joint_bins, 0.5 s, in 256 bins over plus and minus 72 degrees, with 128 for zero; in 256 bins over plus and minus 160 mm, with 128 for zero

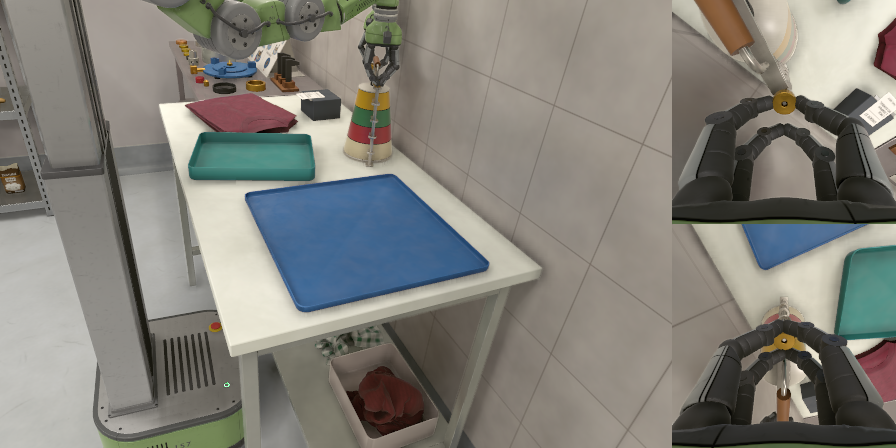R joints -25 52 31 27 124 142 -14, 630 61 255, 0 0 -100, -96 29 0, 0, tips 19 -6 146, 18 4 146, -18 6 147, -18 -4 146. L joints 4 69 -6 48 122 145 70, 705 246 250, 0 0 -100, -66 75 0, 19, tips 20 17 145, 18 -17 145, -18 -4 145, -18 5 146. Torso joints 792. Base. Camera 73 -1109 602, 31 79 -53, 94 -33 6

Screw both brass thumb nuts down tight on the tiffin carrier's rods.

128 128 127 128 128 128 128 0 128 128 128 128 128 128 128 128 128 128 128 128 128 129 128 127 129 127 129 43 129 153 141 126 93 150 128 92 156 128 163 156 128 128 128 128
